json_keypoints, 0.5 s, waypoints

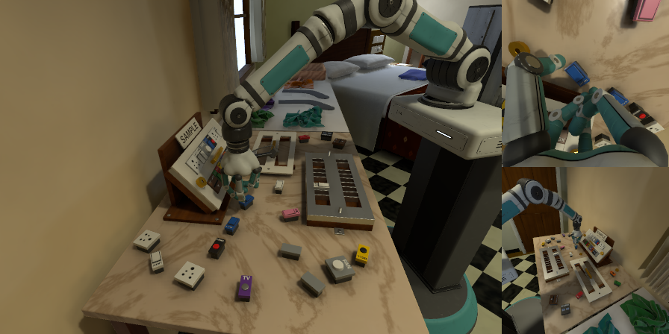R 717 71 841, -2 -1 -100, 76 65 -2, 43, tips 0 -59 146, -20 7 91, 8 11 147, -9 12 147, 14 4 117. Base. Camera 779 683 1294, -13 -85 -51, -98 17 -5
{"arm": {"points": [718.9, 72.2, 960.5, 693.1, 51.2, 841.0, 740.9, 91.8, 840.0], "thumb": [0.0, -59.4, 146.3], "index": [-19.9, 7.3, 91.0], "middle": [8.4, 11.4, 146.7], "ring": [-8.7, 11.5, 147.1], "little": [13.9, 4.4, 117.3]}, "base": [0.0, 0.0, 0.000]}

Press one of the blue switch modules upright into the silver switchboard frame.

{"arm": {"points": [723.3, 71.4, 956.6, 700.0, 50.5, 836.7, 746.3, 91.7, 836.5], "thumb": [0.0, -59.5, 146.2], "index": [-19.6, 6.7, 92.8], "middle": [7.7, 11.6, 146.9], "ring": [-8.7, 11.4, 147.1], "little": [16.6, 5.3, 113.6]}}
